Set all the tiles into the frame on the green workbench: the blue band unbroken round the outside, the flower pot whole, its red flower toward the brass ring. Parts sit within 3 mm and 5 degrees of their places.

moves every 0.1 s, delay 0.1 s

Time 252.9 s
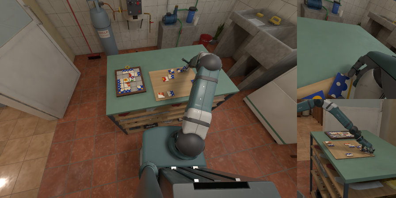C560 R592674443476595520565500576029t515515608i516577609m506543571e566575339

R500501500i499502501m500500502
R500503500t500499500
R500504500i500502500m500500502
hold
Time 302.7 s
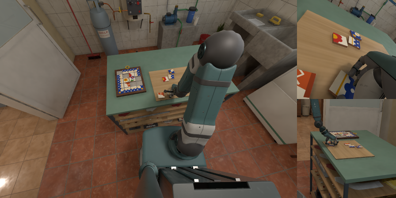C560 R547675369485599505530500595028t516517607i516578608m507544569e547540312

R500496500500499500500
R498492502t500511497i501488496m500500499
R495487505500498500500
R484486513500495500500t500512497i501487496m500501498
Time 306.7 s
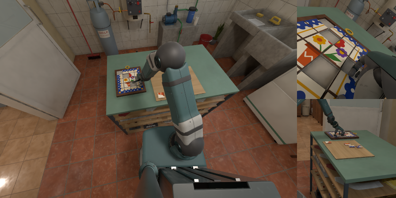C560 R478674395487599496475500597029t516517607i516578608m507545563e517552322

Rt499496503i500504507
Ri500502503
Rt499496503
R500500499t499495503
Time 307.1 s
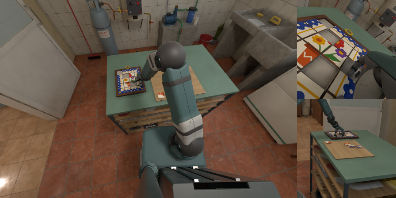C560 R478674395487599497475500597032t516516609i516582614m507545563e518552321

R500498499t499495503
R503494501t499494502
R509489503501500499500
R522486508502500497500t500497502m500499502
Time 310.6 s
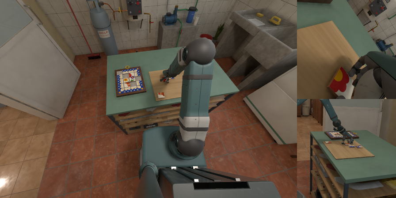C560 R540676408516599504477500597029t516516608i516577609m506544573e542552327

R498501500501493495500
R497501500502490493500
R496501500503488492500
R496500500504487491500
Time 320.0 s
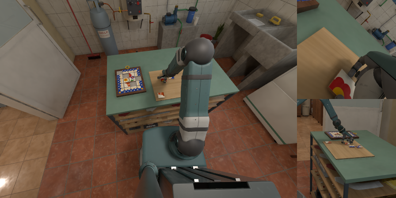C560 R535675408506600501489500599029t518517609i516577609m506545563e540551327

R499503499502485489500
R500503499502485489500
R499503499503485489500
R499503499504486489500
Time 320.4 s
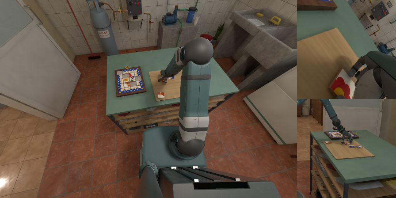C560 R535675408520598507468500595029t515517609i516577609m506545563e540551327

R499503499505486489500
R499502499505486489500
R499502499506487489500
R499502499507487489500
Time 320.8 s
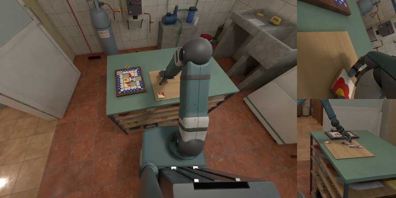C560 R535675408532593519450500587028t514517609i516577609m506545563e539551326

R500502498508487489500
R500502498508488489500
R500502498509489489500
R500502498509489489500
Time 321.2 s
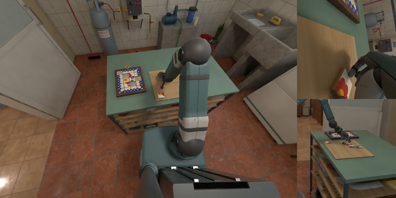C560 R535675408541584535436500576028t514518609i516577609m506545563e538552327

R500502499509491490500
R500502499508493492500t504522492i504479492
R500502499506495494500t502512497i502489497
R500501499t499500500i500499500
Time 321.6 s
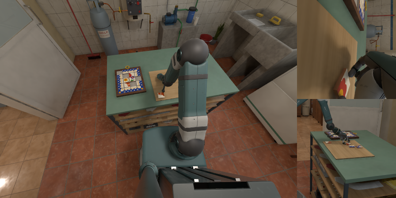C560 R535674408546574549427499569028t514518609i516577609m506545563e537553328

Rt498498503i499502503
hold
Rt499499503
Rt500500501
R500499500t501500501
R500498500t499500501
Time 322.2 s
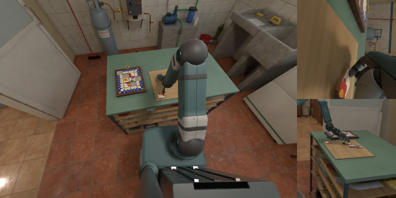C560 R535675408547572552426500567031t513516612i515579612m506545563e537553328

R500494500i501499501
R500490500500501501500t501500500
R501489500499504505500t502498499i500502501m500499505
R501493501499507509500t502497499m500500506
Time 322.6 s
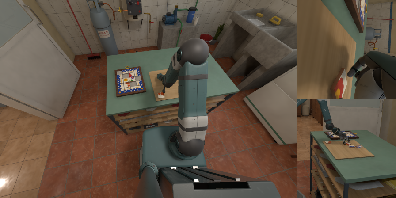C560 R535672408546573551427499568031t513516613i516579613m506545563e537551326

R501497501499509512500t502498499i499501500m500499510
R501499500499511514500t502505499i501495499m500500505
R501499500499512515500t501502499i500498500m500500504
R501499500499512515500t501507498i501494498m500500499
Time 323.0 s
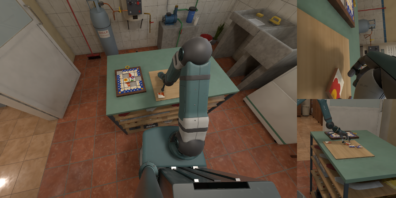C560 R535671407539581544438488578030t515516612i516578613m506544572e538550325

R501499501499512515500t501510497i501490497m500500497
R501499500499512515500t501511498i502489497
R501499500499512515500t500493500i499507500m500500503
R502500500499512515500t499489500i498511500
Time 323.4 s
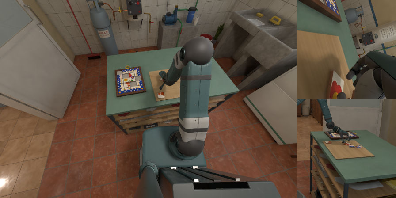C560 R535671407529588537454479586016t516525609i517569610m506544570e539550325

R502500500499512515500
R501500500499512515500
R501500500500512515500i500501499
R501500500500512515500
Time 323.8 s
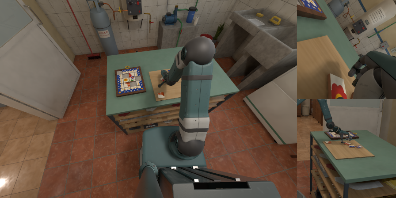C560 R535671407513594531477472593032t515514609i515580610m506544574e540550325

R501500500499512515500
R501500500499512515500
R502500500500512515500
R502500500500512515500
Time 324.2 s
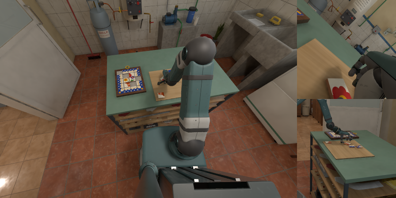C560 R535671407497595530500470595033t515514609i515580609m506544574e541550325

R501500500500512515500
R501500500500512515500
R501501500499512515500
R501501500499512515500
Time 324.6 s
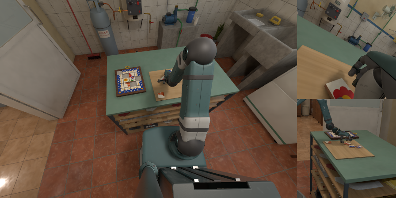C560 R535671407483593531520472594033t515514609i515580609m506544574e542550326

R501500500500512515500
R501500500500512515500
R501500500500512515500
R502501499500511515500
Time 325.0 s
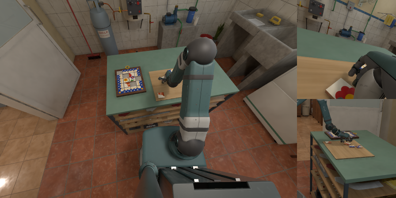C560 R534671407466587535544482588033t515514609i515580609m506544574e543551327

R502501499500511515500
R501501500500511515500
R501501500500510513500
R501501500500508511500
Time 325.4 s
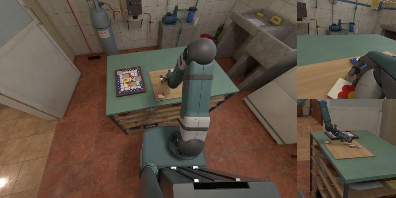C560 R534671407456580541559491581033t515514609i515580609m506544574e543552327

R501500500500506508500
hold
hold
hold
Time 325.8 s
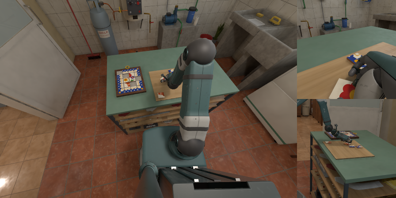C560 R534671408451575545566499575033t515514609i515580609m506544574e543552328

R500500500500501501500
R500501500500502502500
hold
hold
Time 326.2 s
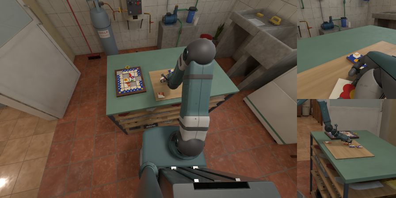C560 R534671408450574545567500574033t515514609i515580609m506544574e543553328

R500499500500500500500
hold
R500500500
hold
R500503500
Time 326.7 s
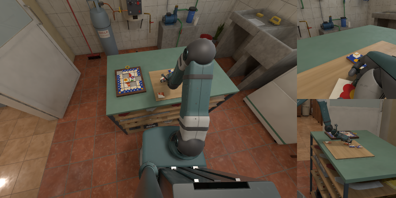C560 R534671408450574545567500574033t515514609i515580609m506544574e543553328

R500507501499499498500
R500510502498498498500
R500509501
R500507500
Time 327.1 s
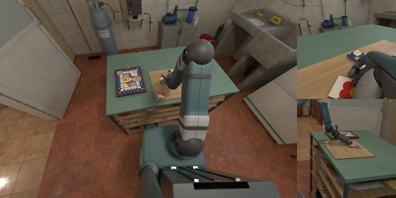C560 R534674408451575543566500575033t515514609i515580609m506544574e543555330

hold
hold
R500500500
Rt500503500i500497500
Rt501510498i502489498m500500498
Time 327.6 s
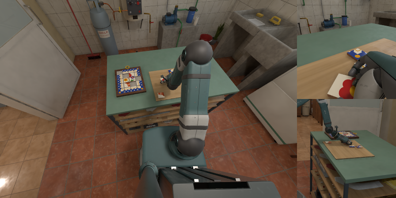C560 R534675408451575543566500575032t515514609i515579609m506544574e543556330

Rt501505499i501495499m500500499
Rt501513497i502488496m500500497
Rt502521495i503481493m500500497
Rt501523494i503479492m500500497
R500501500499499498500m500500497
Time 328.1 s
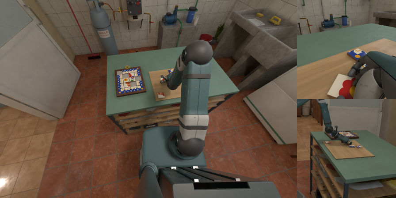C560 R534675408451575543566500575028t516517609i516577609m506544571e543555330

R500501501496496495500t501522493m500500497
R500501501494494493500m500500497
R500501501493492491500i504479491m500500497
R499501501492490489500
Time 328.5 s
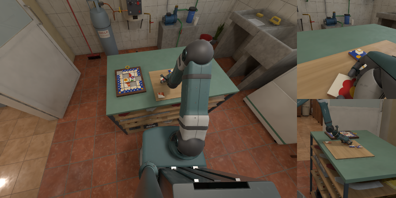C560 R534675408453580537562500578028t517517609i516577609m506544568e543554329

R499501501492489488500m500500497
R499501501493488489500
R499501501493488489500
R499501501494487489500t500523492m500501498
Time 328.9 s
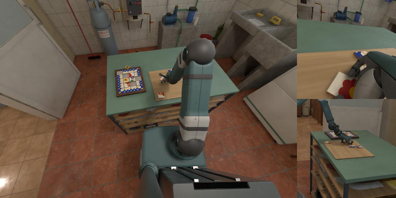C560 R534675408463591520548500588028t518517609i517577609m506544564e543552327

R499501501495487489500
R499501500496488490500
R499502500497490492500
R499501500498493495500t499520493i502481493
